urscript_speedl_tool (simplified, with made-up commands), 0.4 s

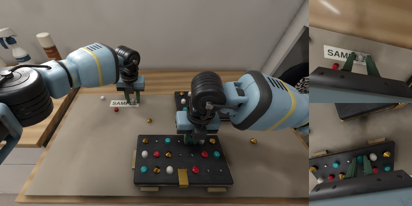R 118 416 235, 1 100 0, 100 -1 1, 18. L -97 453 457, 0 100 0, 100 0 -1, 34. Base. Head 0 46. Camera 476, 0 72 70, 100 0 0

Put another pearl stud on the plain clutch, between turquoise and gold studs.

right: speedl(in_tool([0.000, 0.000, 0.002, 0.00, 0.00, 0.00]), a=5)
right: rq_move(179)
left: speedl(in_tool([0.000, 0.000, 0.000, 0.00, 0.00, 0.00]), a=5)
left: rq_move(255)
set_base([0.000, 0.000, 0.000])
set_head([0.00, 0.00])
